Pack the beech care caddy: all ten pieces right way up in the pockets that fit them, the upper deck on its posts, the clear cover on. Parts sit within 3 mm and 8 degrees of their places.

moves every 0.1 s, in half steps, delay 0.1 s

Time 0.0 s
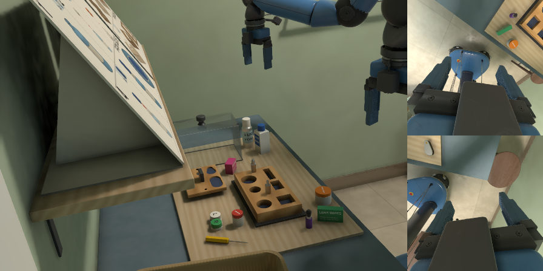C524 R533600608500600500443500582094e600555566 L579590431500600500443500582094e655555443

hold
B501500500
B505501499
B510502499
B516503498
B520504498
B524505497
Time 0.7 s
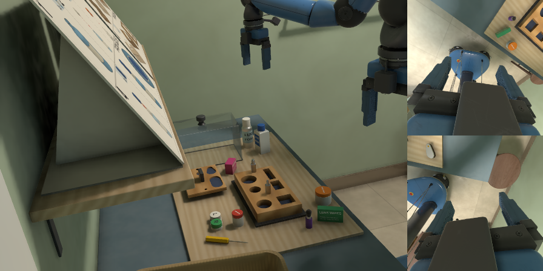C524 R530600605500600500444500583094e596555561 L575590429500600500444500583094e650555438

B527505497
B530505497
B532506496
B534507496
B535507496
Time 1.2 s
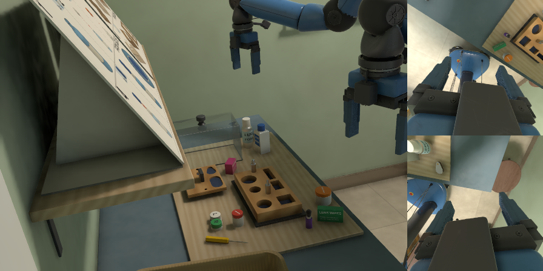C524 R520600595500600500445500583094e584555550 L562590418500600500445500583094e636555427

B535506496
B535506496
B533506496
B531506496
B528505497
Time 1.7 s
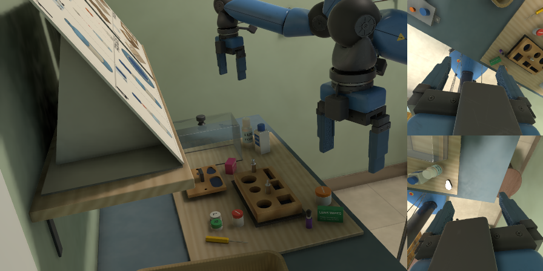C524 R507601584500600500446500584094e571555539 L547590406500600500446500584094e622555414

B524505497
B520504497
B516503498
B511502499
B506501500
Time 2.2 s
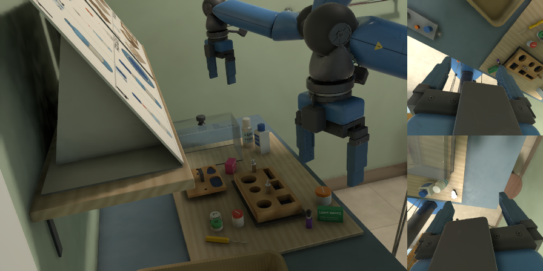C524 R499600577500600500447500585094e564555532 L538590399500600500447500585094e614555407

hold
hold
hold
hold
hold
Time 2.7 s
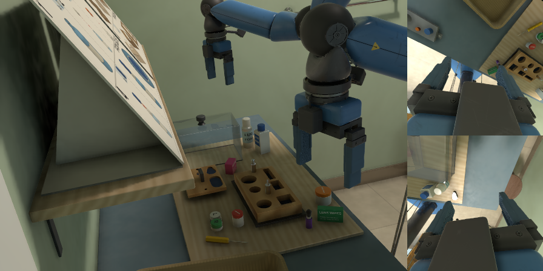C524 R499600577500600500447500585094e564555532 L537590399500600500447500585094e613555407

hold
R500504500 L500504500
R500516500e500516500 L500516500e500516500
R502530501e500534500 L502530501e500534500
R502538501e500542500 L502536501e500542500
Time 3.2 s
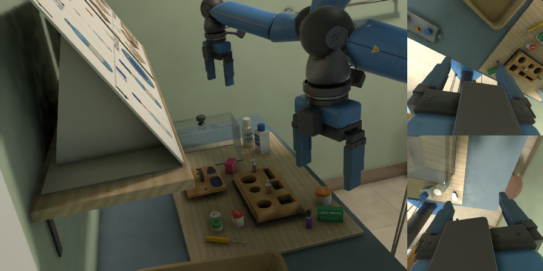C524 R499603577500600500447500585094e564558532 L537593399500600500447500585094e613559407

R500534500e500536500 L500532500e500536500
R498520499e500522500 L498522499e498522499
hold
hold
hold
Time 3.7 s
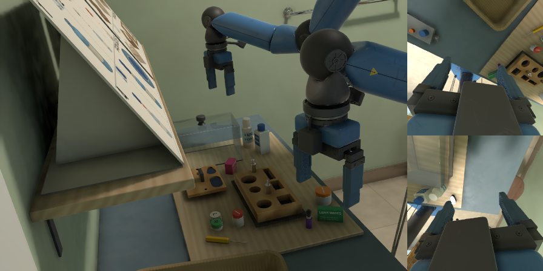C524 R499609577500600500447500585094e564563532 L537599399500600500447500585094e613564407

hold
hold
R499494484500500500460 L492496488500498504500
R496488465500502500500 L482492472499494511500
R500490443500504500500 L474488451497490516500
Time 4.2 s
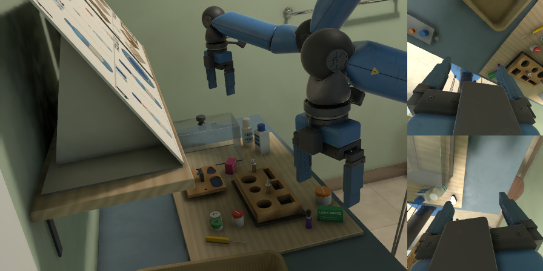C524 R498608574500600500447500585094e564564530 L536598397497600500446499584094e613564406

R509496423500506500500 L473484435496488518500
R522502413500506500500 L478480424496486518500
R535506415500508500500 L486478421497484516500
R549508422498508499500 L496480428497484512500
R559510430498508499500 L503484442497488507500
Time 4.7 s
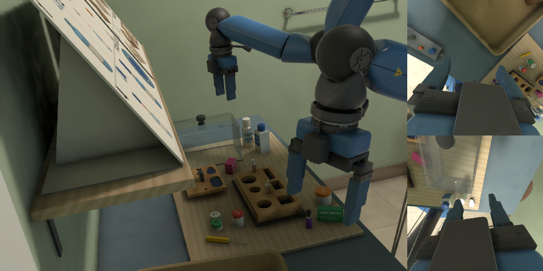C524 R504608553500600501452499588054e575572518 L530594378483598496436492576094e613563399

R569514442498506499500 L506488459498492504500
R575516451500506500500 L506490472499494502500
R573516466500506500500 L505494485
R565516479498506499500 L503498495500498500500
R548518491
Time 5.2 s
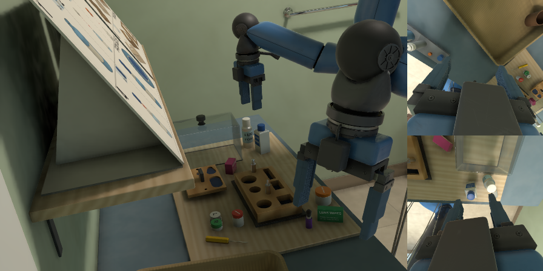C524 R523612539500600501458499591054e595577508 L531591369480598494432491572094e614563396

R531518499
R515512500
L499500502
hold
hold
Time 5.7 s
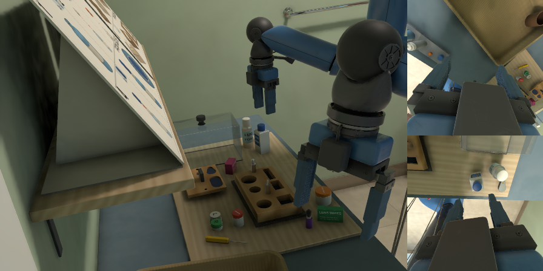C524 R529615539500600500459500591054e599578506 L531591369480598494431491572094e614562396

R493512501
R487528505
R487544505
R489554504502502501500
R495556502
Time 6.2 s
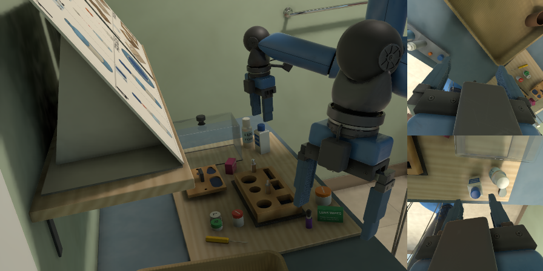C524 R526624539500600500460500591054e598578507 L531591369480598494431491572094e614563396

R500554500
R503544499
R503530499
R500514500
R500504500
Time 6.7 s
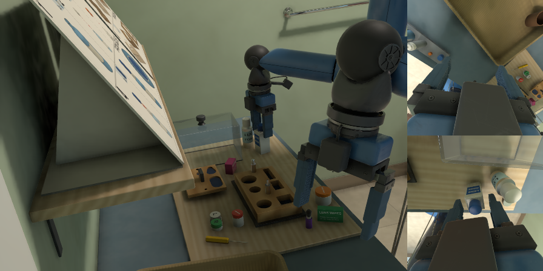C524 R526635539500600501460500592054e599578506 L531591369480598494431491572094e614563396

hold
R500500500500500500460
R500500500500500500460
R500498500500500500460
R500498500500500500460
R500500500500500500466
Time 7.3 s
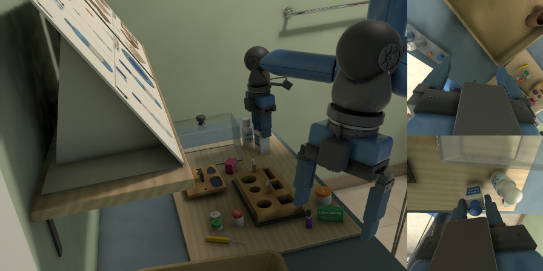C524 R526635539500600501460499592033e599578506 L531591369480598494431491572094e614563396

hold
R502496501
R503486499
R505476494
R519472473500502500500
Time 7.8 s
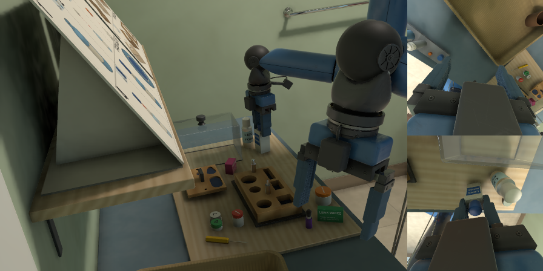C524 R526633539500600501460499592033e600578506 L531591369480598494431491572094e614563396

R532474451500504500500
R537478429500506500500
R538482412498506499500
R534484403498508499500
R526486400498508499500
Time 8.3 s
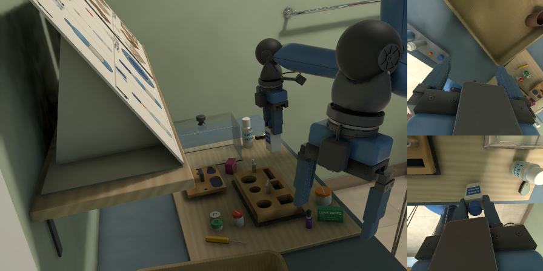C524 R535627521500600501464499593033e613578502 L531591369480598494431491572094e614562396

R518488398498508499500
R512488398497508501500
R504488396497508501500
R500490394498508499500
R494490394498508499500
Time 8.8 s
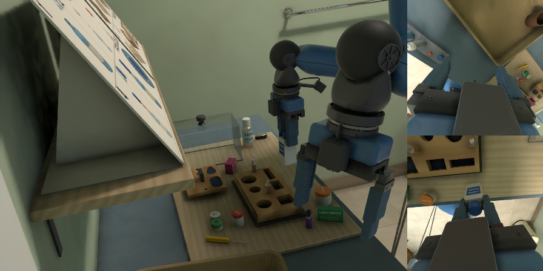C524 R539623493500600501471499596033e616577506 L531591369480598494431491572094e614562396

R485490394497508501500
R477492397498508499500
R472494403498506499500
R469498420498506499500
R469504437497506501500
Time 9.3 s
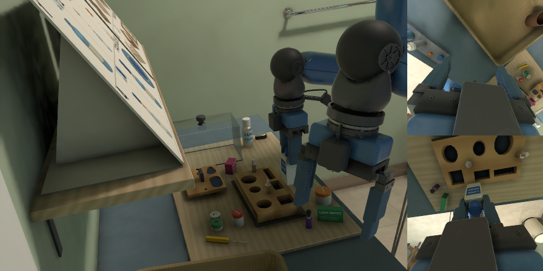C524 R534622466500600501478499598033e601578502 L531591369480598494431491572094e614563396

R478510461
R489516482
R494510493
R498502499500500500500
hold
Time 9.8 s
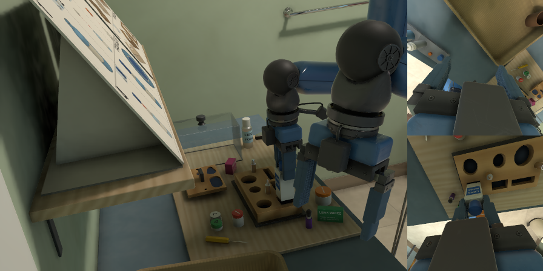C524 R529624458500600500480500598033e597578499 L531591369480598494431491572094e614563396

hold
R500500500
R500504500
R501508498
R501510498
R500508500
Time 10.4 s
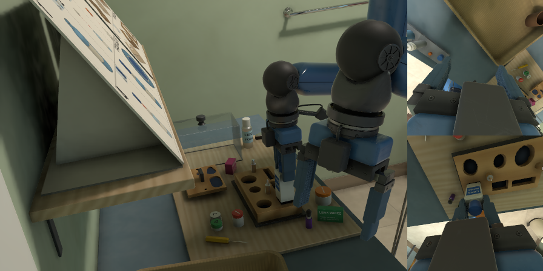C524 R529626458500600500480500598033e597578499 L531591369480598494431491572094e614563396

R502508501
R502510501
R500512500
R498510499
R500508500
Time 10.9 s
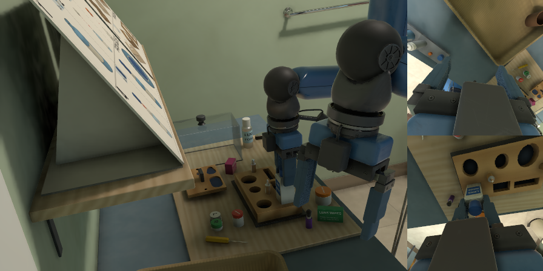C524 R530629458500600500480500598033e598578499 L531591369480598494431491572094e614563396

R500508500
R500506500500500500500
R500502500
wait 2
R500502500500500500510
R500502500500500500508
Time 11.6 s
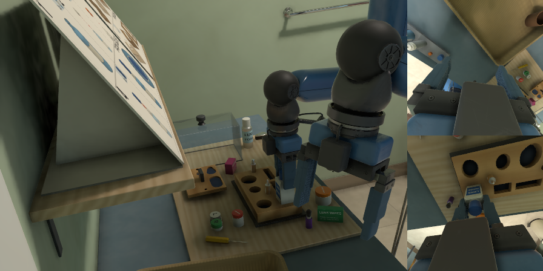C524 R530630458500600500480500598033e598578499 L531591369480598494431491572094e614562396

hold
hold
hold
hold
R502488501
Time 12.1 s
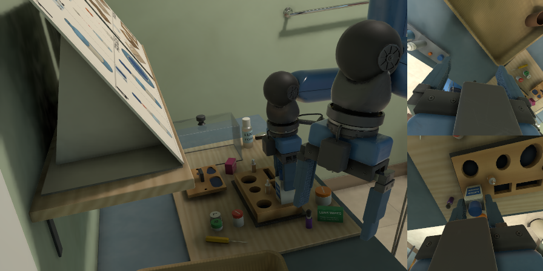C524 R529631458500600500480500598041e598578499 L531591369480598494431491572094e614563396

R502468501
R502454501
R503448503
R517458510500506500494
R541478521501514498500
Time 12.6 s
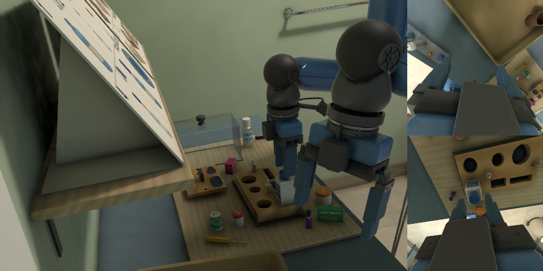C524 R531620459500600500482500598041e598578500 L531591369480598494431491572094e614562396

R564502519501524498500
R577522505500534500500
R575538480499538502500
R562548452500540500500
R540552437498536499500
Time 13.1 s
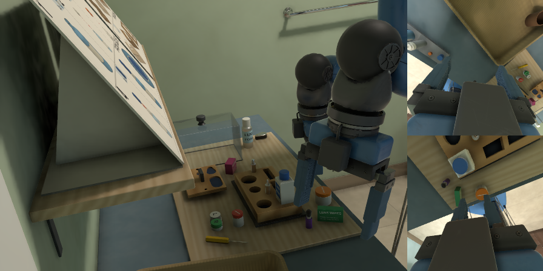C524 R550627457500600501513499599035e610578508 L532591369480598494431491572094e614562396

R517552435498526499500
R503548446498516499500
R498540466498510499500
R499526484
hold
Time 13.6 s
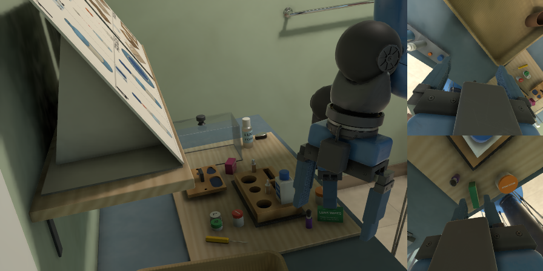C524 R552638445500600500528500596035e605578504 L531591369480598494431491572094e614563396

hold
hold
hold
R498514499
R498528499
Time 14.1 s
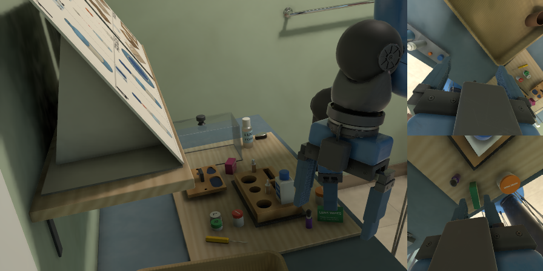C524 R552639445500600500528500596035e605578504 L531591369480598494431491572094e614563396

R500532500
R500526500501500503465
R500514500
R502504501500500500500
hold
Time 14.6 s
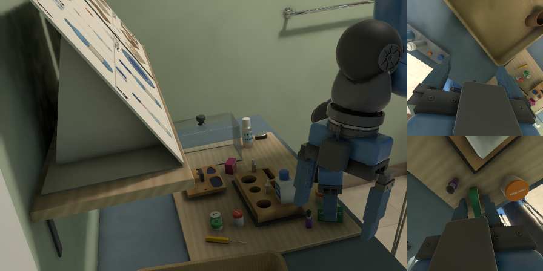C524 R552645445499600500528500596035e605578504 L531591369480598494431491572094e614562396

hold
hold
hold
hold
R500496500
R499482502
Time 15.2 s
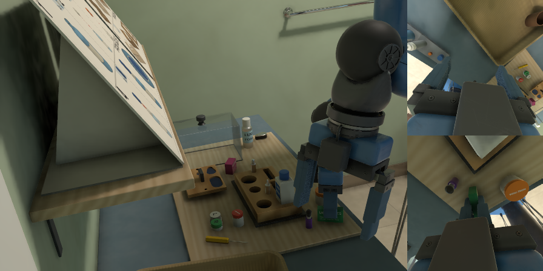C524 R552645445500600500528500596014e605578504 L531591369480598494431491572094e614563396

R501464507500502500500
R505454527500514500500
R509452553500526500500
R502460576500538500500
R491472591500548500500
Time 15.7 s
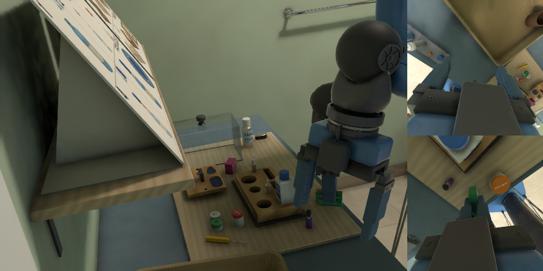C524 R553635453500600500541501591014e611578510 L531591369480598494431491572094e614563396

R476482595501554498500
R463490593503556499500
R448494588502558501500
R438496582502558501500
R429500568502556501500
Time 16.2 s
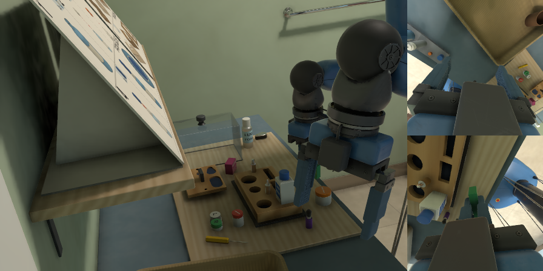C524 R543631478500600499581501558014e616577508 L531591369480598494431491572094e614563396

R423502557502552501500
R428506542502542501500
R439512527502532501500
R459516512502520501500
R481518502502510501500
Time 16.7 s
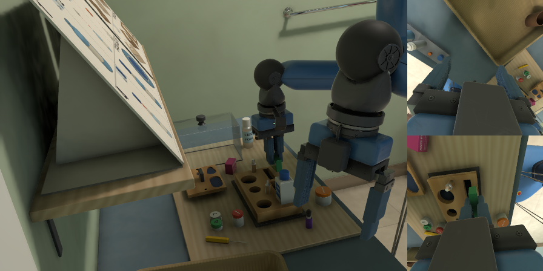C524 R525633490500600500598500522014e603578503 L531591369480598494431491572094e614563396

R496512500
hold
hold
hold
hold
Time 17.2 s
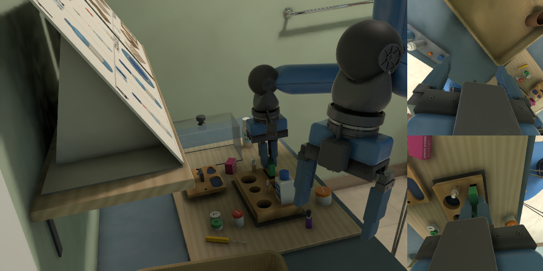C524 R524635490500600500598500520014e603578503 L531591369480598494431491572094e614563396

R497504501
R497510501499498497500
R500510500
R502510501
R502510501
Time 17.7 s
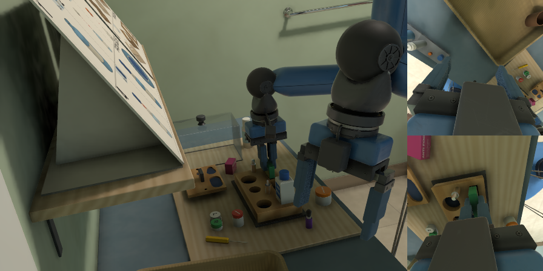C524 R523637490501600500598499521014e602578503 L531591369480598494431491572094e614562396

R500510500
R500512500
R500510500
R500508500
R500508500
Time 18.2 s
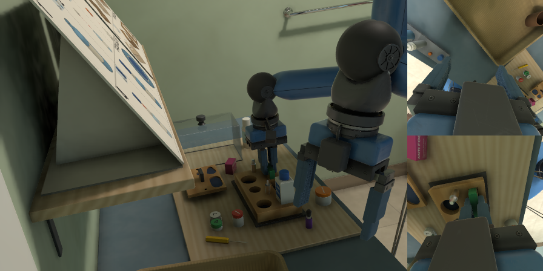C524 R523640490501600500598499521014e602578503 L531591369480598494431491572094e614563396

R500506500
hold
hold
R500500500500500500510
R500500500500500500508
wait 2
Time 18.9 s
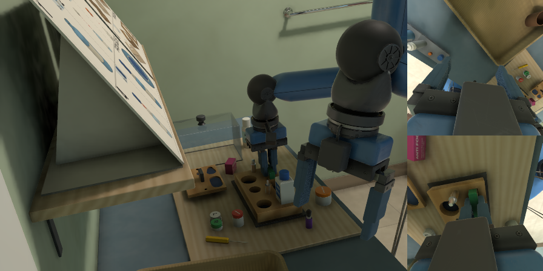C524 R523641490501600500598499520014e602578503 L531591369480598494431491572094e614563396

hold
hold
R500494500
R500478500
R505466504500498500500
R511466514499494502500
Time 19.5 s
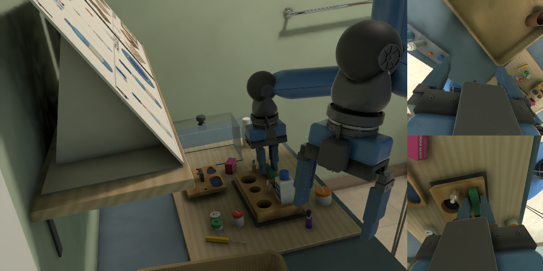C524 R524637490501600500598499521022e602578503 L531591369480598494431491572094e614562396

R519470531499486502500
R528472555501474503500
R529474575503464503500
R521474587504460506500
R512476594504458506531
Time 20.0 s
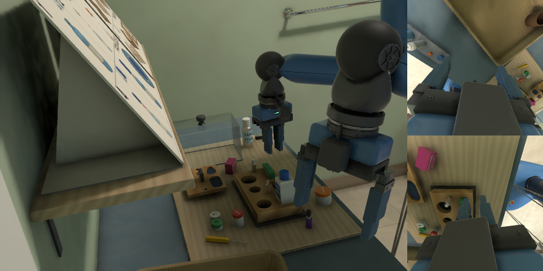C524 R530629506497600500589503546022e611578503 L531591369480598494431491572094e614562396

R503478594505456504500
R494480594507454503500
R484480596506454505500
R475482597506456505500
R466484592509456504500
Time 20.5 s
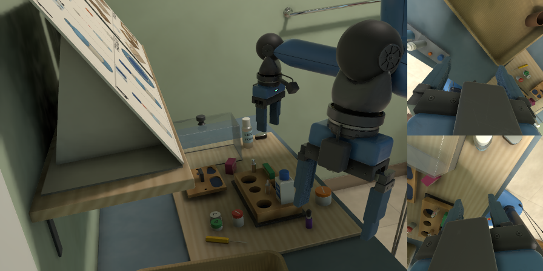C524 R528623532491600502562504579053e607578503 L531591369480598494431491572094e614563396

R459484584509458504500
R453488573507464503500
R456494557505470503500
R465502537505480503500
R477506520504488502500
